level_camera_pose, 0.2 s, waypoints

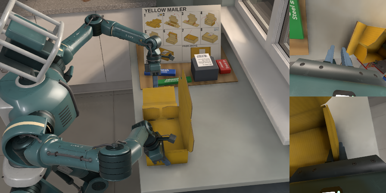R 39 1035 836, 43 90 6, 6 4 -100, 9. L 5 974 1227, 2 94 -34, 7 -34 -94, 22. Base. Camera 1056, -3 64 77, 100 5 0
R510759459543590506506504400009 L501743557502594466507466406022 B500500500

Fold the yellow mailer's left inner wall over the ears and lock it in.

R510759459543590505507502400007 L502740554503592460507460408039
